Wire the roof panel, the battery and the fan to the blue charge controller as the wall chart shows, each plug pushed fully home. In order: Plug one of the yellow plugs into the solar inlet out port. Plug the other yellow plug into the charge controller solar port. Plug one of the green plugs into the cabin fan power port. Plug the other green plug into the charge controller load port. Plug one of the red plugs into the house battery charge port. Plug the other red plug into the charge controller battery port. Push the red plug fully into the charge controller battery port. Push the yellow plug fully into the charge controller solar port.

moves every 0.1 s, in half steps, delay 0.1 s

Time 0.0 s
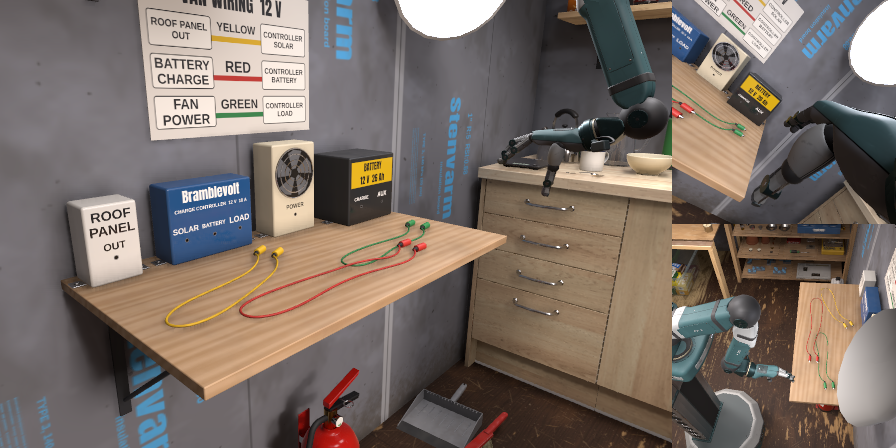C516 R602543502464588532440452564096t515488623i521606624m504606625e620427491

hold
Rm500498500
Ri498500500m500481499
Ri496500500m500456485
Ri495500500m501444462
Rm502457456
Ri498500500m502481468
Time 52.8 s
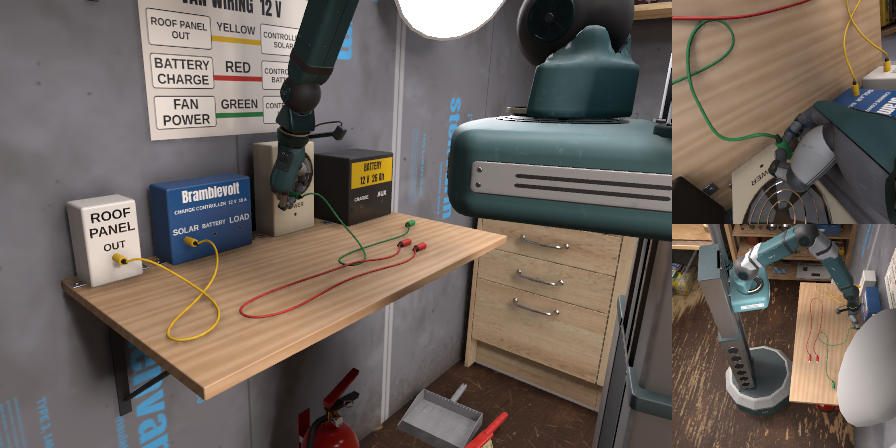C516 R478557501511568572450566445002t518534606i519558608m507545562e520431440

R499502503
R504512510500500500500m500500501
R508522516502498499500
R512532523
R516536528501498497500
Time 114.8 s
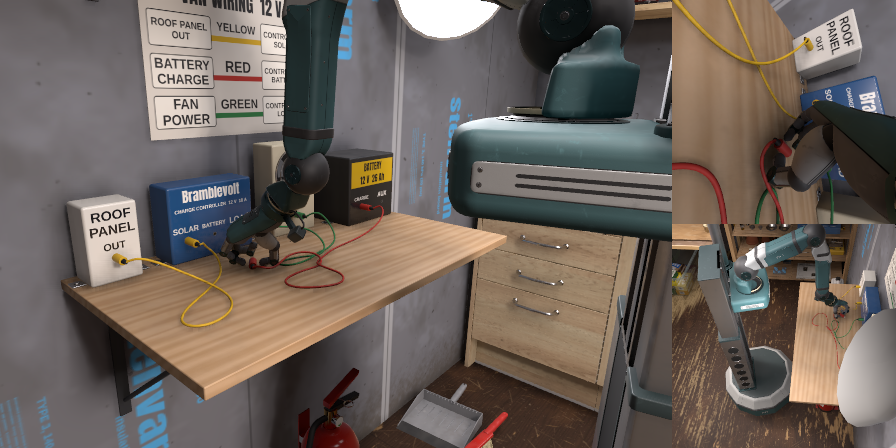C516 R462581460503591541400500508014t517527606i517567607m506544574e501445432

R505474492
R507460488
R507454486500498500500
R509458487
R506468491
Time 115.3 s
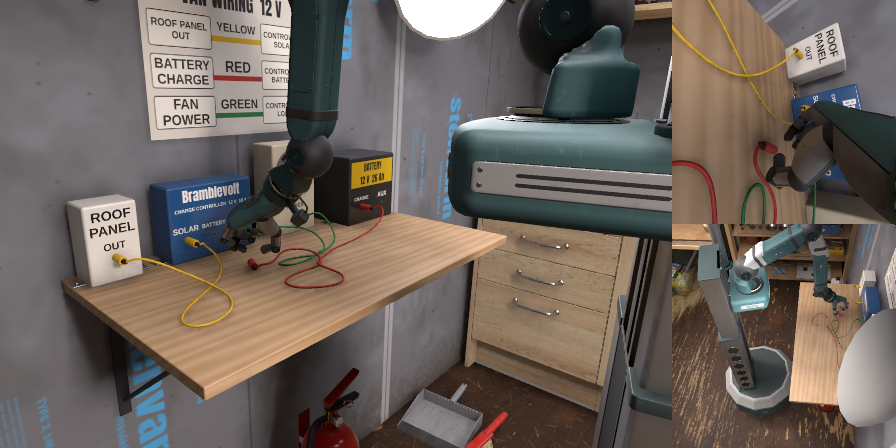C516 R463573458503591541400500507014t517527606i517567607m506544574e504438429

R504484495
hold
R500500500
hold
R498502501
R497512502507494503500
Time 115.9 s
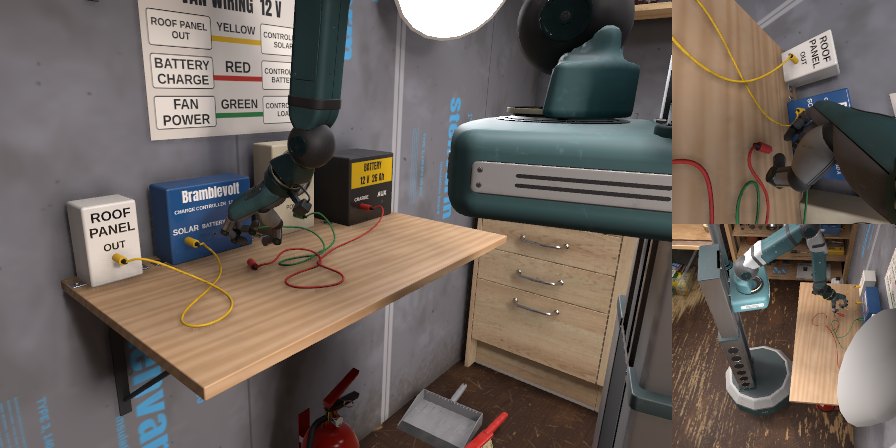C516 R463570457503591541400500507014t517527606i517567607m506544574e506434427

R496522505515490505500
R494532506520486506500
R494536509522486505500
R496536505518488505500
R498532504511494502500
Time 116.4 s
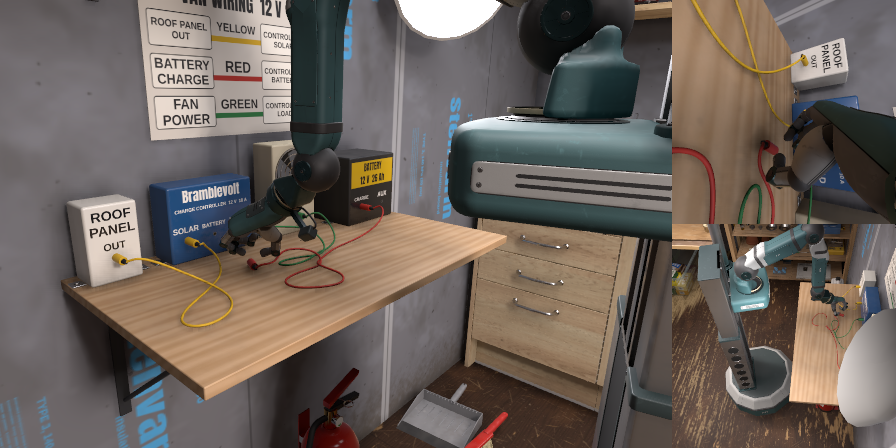C516 R462577459494584554400495496014t517527606i517567607m506544574e501445430

R500526500
R500518500
R500510500501500502500
hold
hold
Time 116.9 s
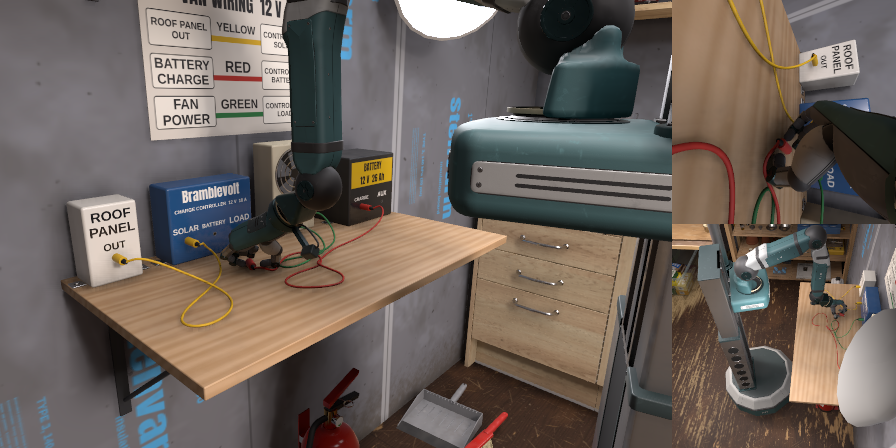C516 R462582459493583556400495495014t517527606i517567607m506544574e499449431

hold
hold
Rt500504500i500495500
R498500501
hold
Rt500503500i500495500
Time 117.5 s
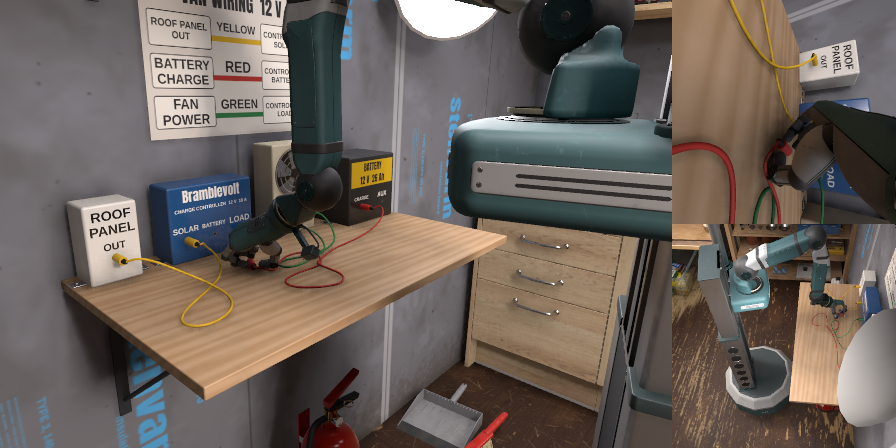C516 R461581459493583556400495495008t517530606i518563608m507544574e499449431

Ri500495500
hold
Rt501501499i501497499
R500498500t501509496i502490495m500500498
R500496500t502516492i503484490m500500497
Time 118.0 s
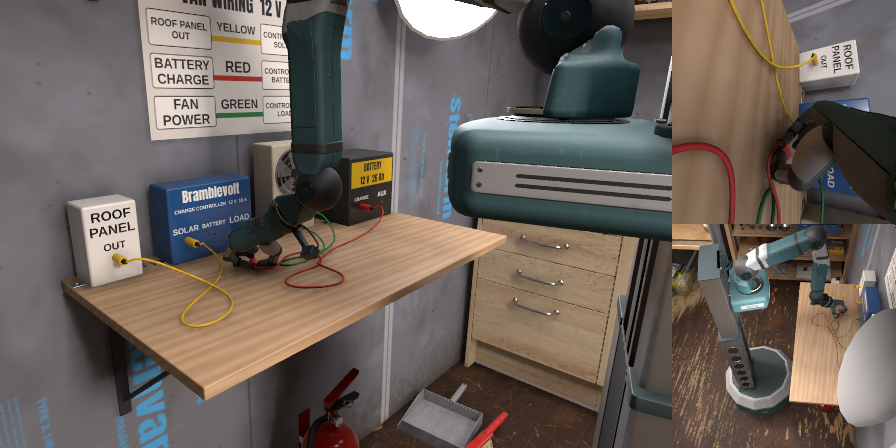C516 R461581459493583556400495495005t518532606i518559608m507544574e499449431

R500492500t502518491i504482489m500500497
R500474500t502518490m500500497
R500450500501498497500t502518490i503482488m500500497
R492426498502492489500m500500497
R485416495505482478500m500500497
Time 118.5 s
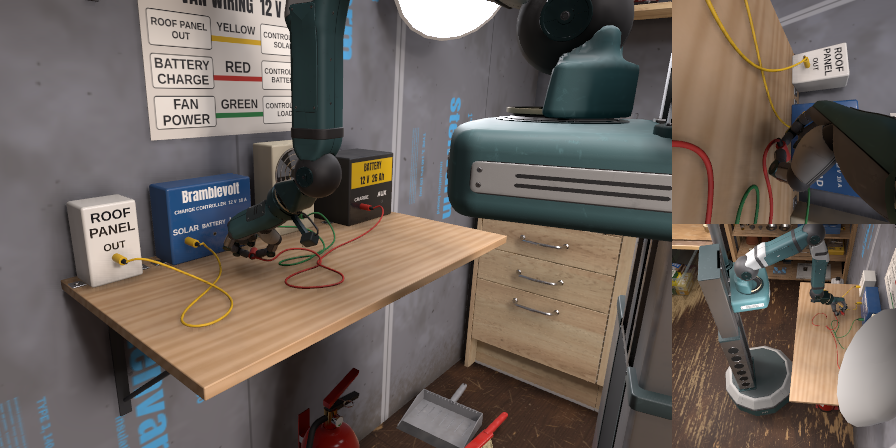C516 R461572459494582556400497492003t519533607i518558608m507544569e503440429

R476438492506472465500
R469468489508462457500t501518489m500500497
R465490489509458454500
R465496489507456455500m500500497
R466500488506454458500
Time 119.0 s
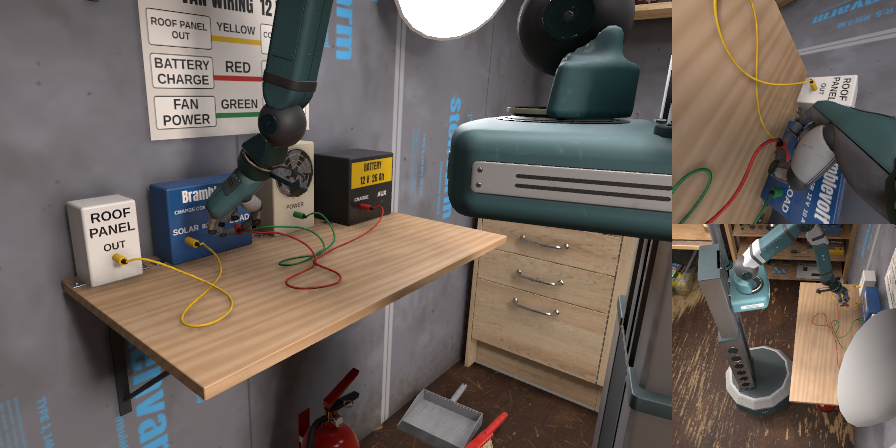C516 R455563457502579561411529466003t519533607i518558608m507544565e507430422

R465504489505454459500
R455520500502458463500m500501499
R448532512500464467500
R454538520499478479500
R465534523
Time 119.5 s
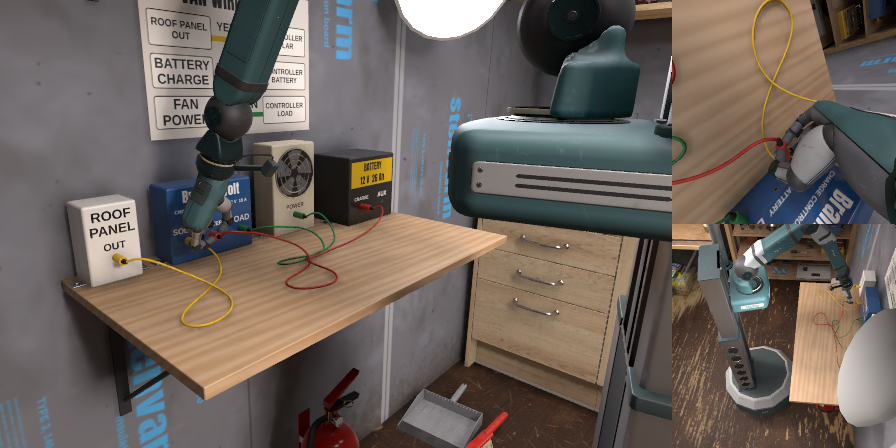C516 R443569458504576565443555439003t519533607i518558608m507545563e499439422

R483522514
R493508504500500500500
hold
hold
R506500510504496502500
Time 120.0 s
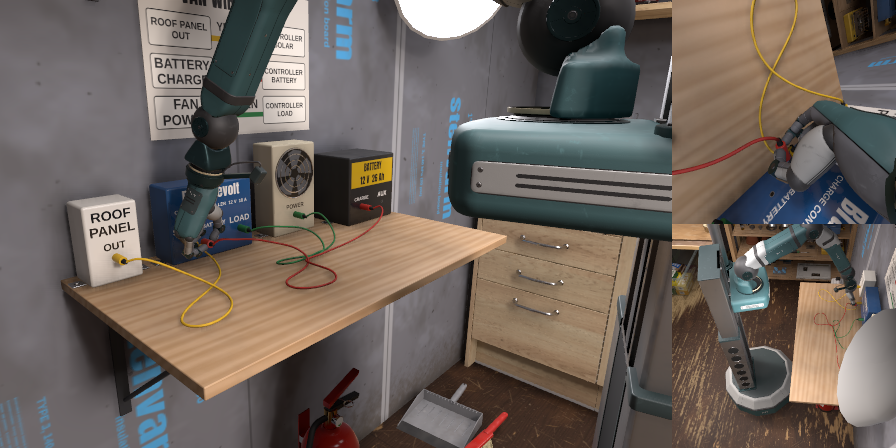C516 R441571460505576565444556439003t519533607i518558608m507545563e498443423

R514500522507494503500
R522500531507492503500
R524502534508492502500
R523502535508490502500
R517500534507492500500t501519488i504481487
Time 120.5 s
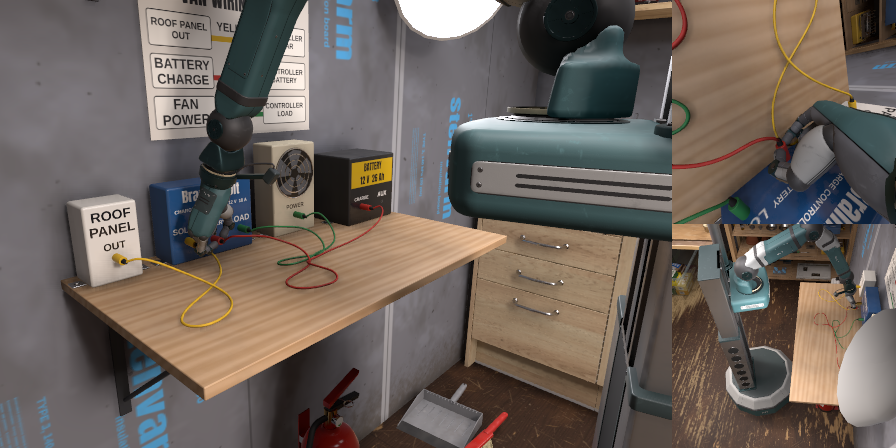C516 R444572466499572569447558439003t519533607i518558608m507545563e499442425

R507500529504494500500
R497500521503498501500
R493500514
R492500510
R494500509
